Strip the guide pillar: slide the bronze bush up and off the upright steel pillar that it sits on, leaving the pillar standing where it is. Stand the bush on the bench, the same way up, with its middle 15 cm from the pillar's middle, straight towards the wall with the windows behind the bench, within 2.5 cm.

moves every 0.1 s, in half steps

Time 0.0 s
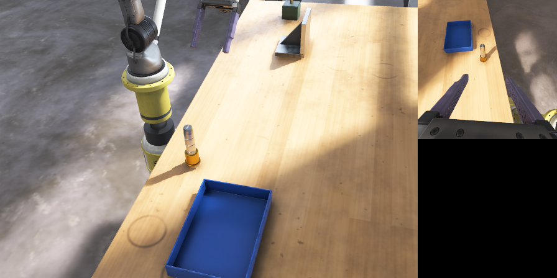C540 R488636490470573439413505549080e443566555

hold
R495506493498504495500
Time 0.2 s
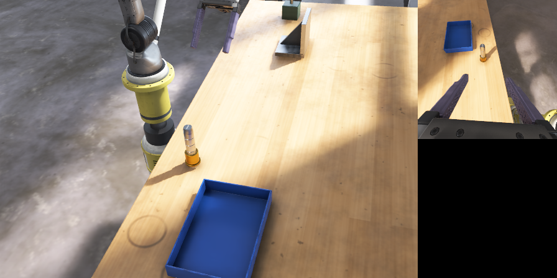C540 R488636490470573439413506549080e443566555

R486514484495510488500
R476526472489522477500
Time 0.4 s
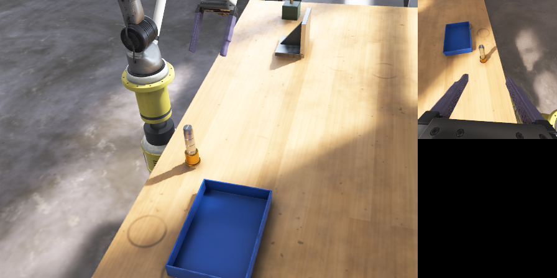C540 R486638487471573439417512554080e443566555

R470536461483534463500
R469538458479542452500
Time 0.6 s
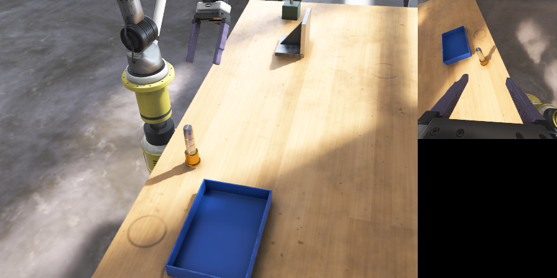C540 R482642483474573437428529564080e441566555

R472536462479546447500
R476532468481546448500
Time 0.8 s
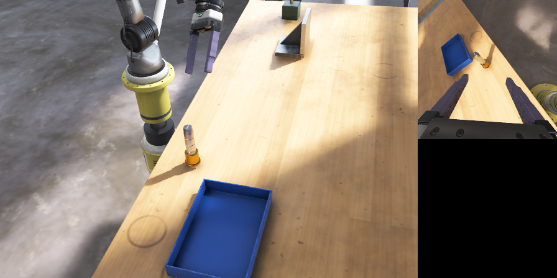C540 R479646479477573436448546572080e440567555

R481528471482544446500
R482528473482544446500
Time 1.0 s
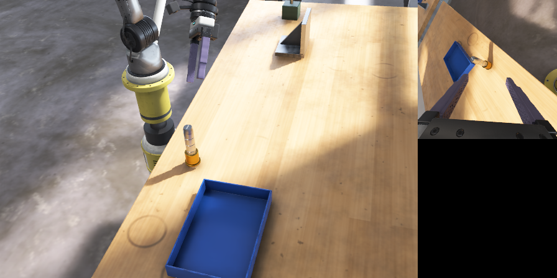C540 R478648476480573435465557574080e439567555

R484526474484546446500
R486524475487546445500
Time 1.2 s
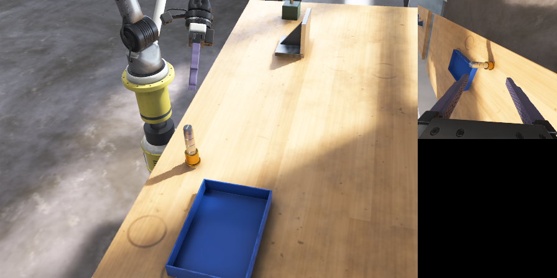C540 R476652473484573433490566575080e438568555

R487524476487546445500
R488524479489546446500
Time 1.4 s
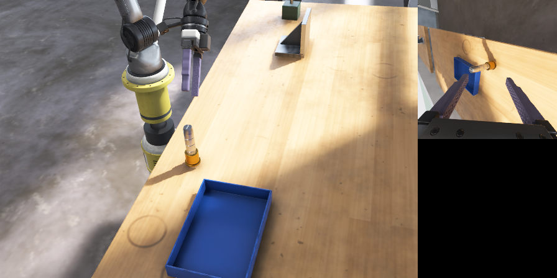C540 R474655470488573432524568569080e437570555

R490524479489544446500
R492522480490544444500
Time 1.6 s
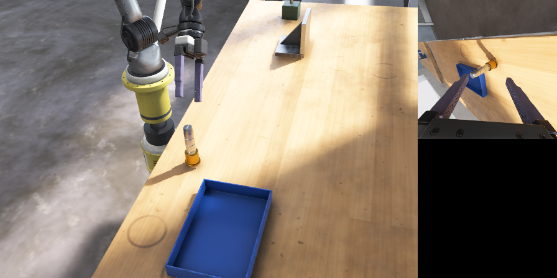C540 R473658468492572431548564560080e437571555

R492522480492544443500
R493524479494544444500
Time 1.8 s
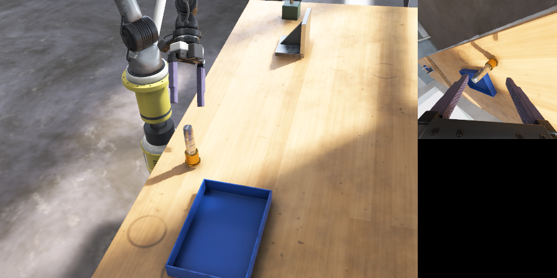C540 R472660466496571430570552549080e436573555

R494526481494544444500
R495526482495544442500
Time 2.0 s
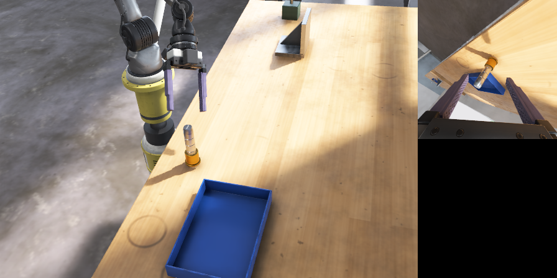C540 R472663463499570429586536535080e436576555

R496526480497544443500
R498526481499540448500
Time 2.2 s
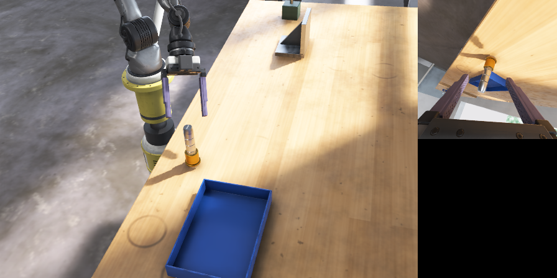C540 R471666461502570428597517519080e435580556

R499524484499532457500
R501518489501520471500
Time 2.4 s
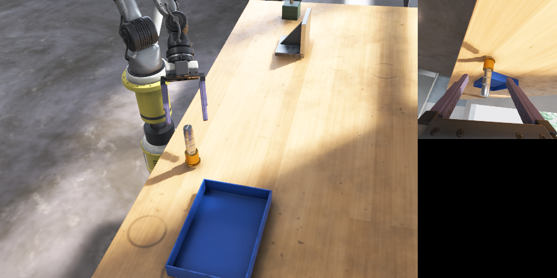C540 R471668460504569428600503509080e435583555

hold
hold
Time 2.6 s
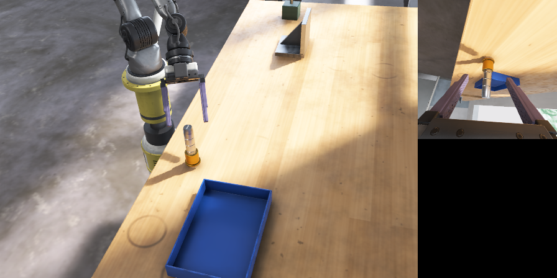C540 R471669459505569428600500507080e435584555

R498500499500500500500
R500510491
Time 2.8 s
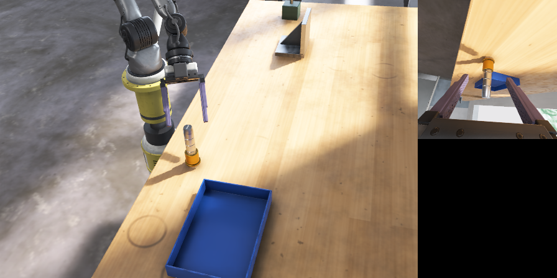C540 R471669459505569428600500507080e435584555

R502522479500500500482
R503540462
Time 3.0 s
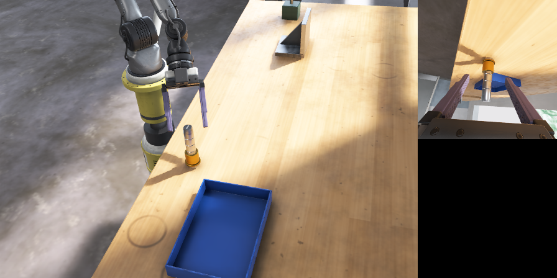C540 R471672456505569428600500507069e437586553

R505552449500500500475
R505552449
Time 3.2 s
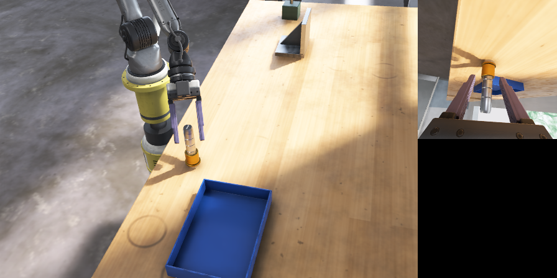C540 R472678450505569428600500507051e439590548

R506544456
R502530468
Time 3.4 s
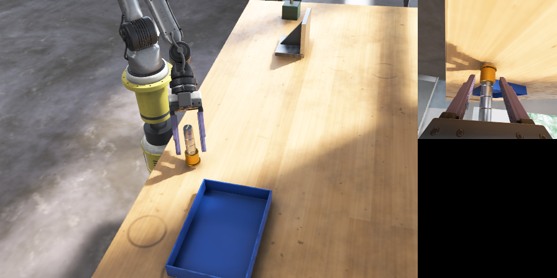C540 R472682447505569428600500507051e442594543

R501520480
R501508489
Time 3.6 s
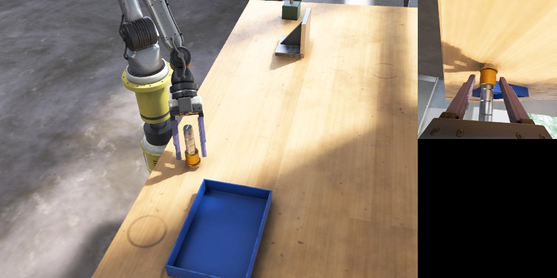C540 R473684444505569428600500507051e442596541

hold
hold
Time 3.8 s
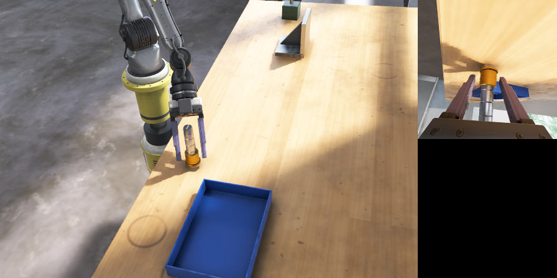C540 R473684444505569428600500507051e443597540

R500500500500500500475
hold
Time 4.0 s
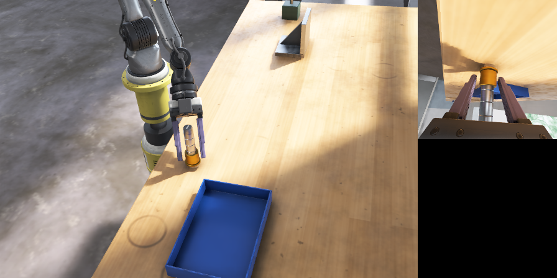C540 R473684444505569428600500507038e443597540

hold
hold
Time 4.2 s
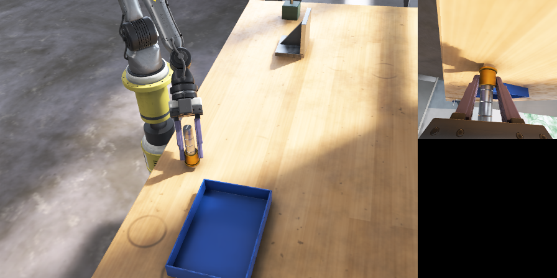C540 R473684444505569428600500507033e443597540

hold
R500500500500500500491
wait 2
R500490500
R500480500
